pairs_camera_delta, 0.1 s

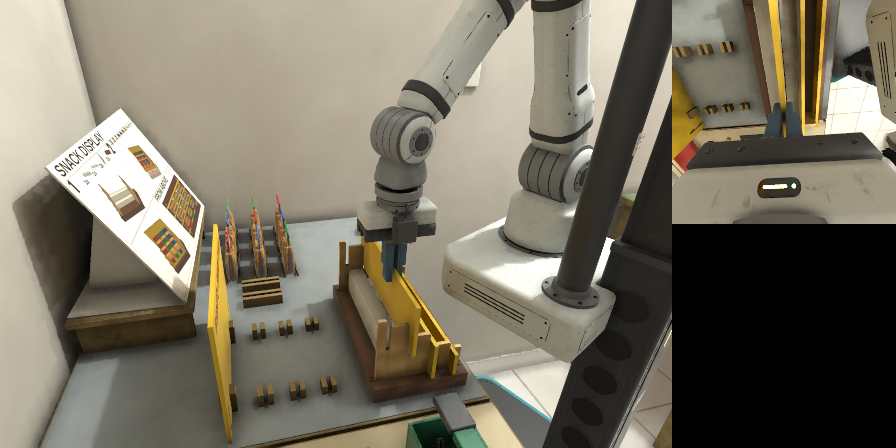R 91 78 670, 0 89 45, 97 -10 20, 5. Base. Camera 537, 0 -89 -45

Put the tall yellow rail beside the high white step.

position x=+0 y=+11 z=+5 grip=-5 | base forward=+0 left=+0 turn_left=+0.0
